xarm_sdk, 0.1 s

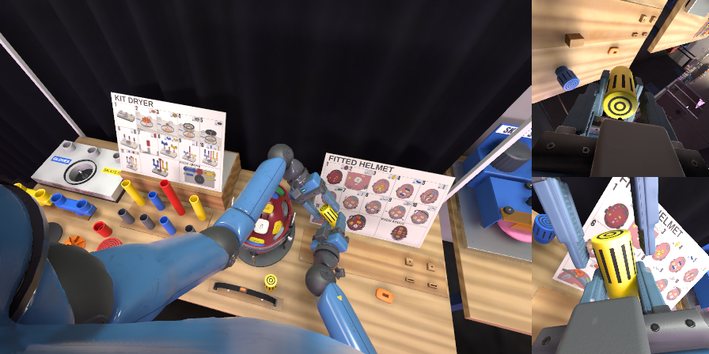R 489 -106 216, 94 -13 -32, 16 -66 74, 40. L 500 -72 243, -30 -74 -60, 21 -66 72, 59. Base. Head 14 56. Camera 99 18 971, 54 14 -83, 25 -97 0
right.set_servo_cartesian([489.0, -105.8, 216.4, 113.4, -36.7, 67.5])
right.set_gripper_position(365)
left.set_servo_cartesian([499.7, -72.5, 243.2, 129.7, 20.9, -5.8])
left.set_gripper_position(535)
base.move(0.0, 0.0, 0.0)
head.move(14.3, 55.9)

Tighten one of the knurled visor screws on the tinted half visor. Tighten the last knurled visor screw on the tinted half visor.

right.set_servo_cartesian([488.9, -106.0, 216.7, 113.4, -36.7, 67.5])
right.set_gripper_position(340)
left.set_servo_cartesian([499.9, -72.4, 243.7, 129.7, 20.8, -5.8])
